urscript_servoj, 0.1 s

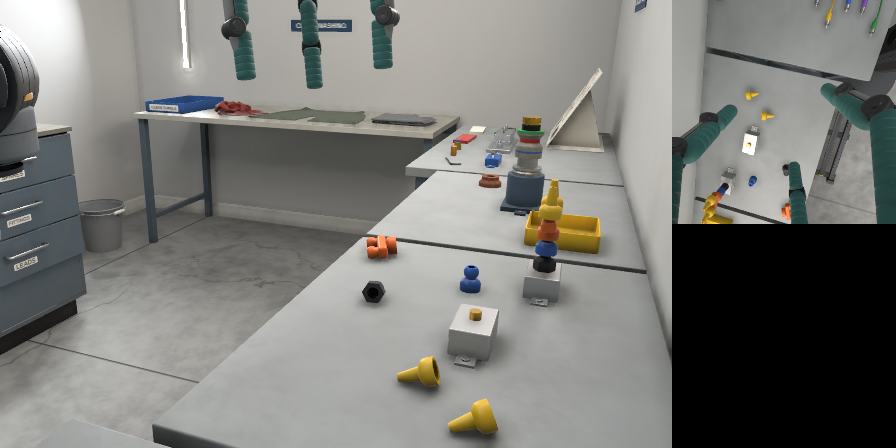R joints 87 -33 2 94 -42 98 -137, 188 -433 339, -14 -16 -98, -81 59 2, 113. Torso joints 814. Camera -302 -646 369, 89 35 -30, 37 -93 1
servoj([1.5205, -0.5697, 0.0384, 1.6374, -0.7353, 1.7094, -2.3887])
rq_move(30)
set_torso([0.814])

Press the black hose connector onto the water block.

servoj([1.4525, -0.5492, 0.0737, 1.6891, -0.6918, 1.6146, -2.0709])
rq_move(110)
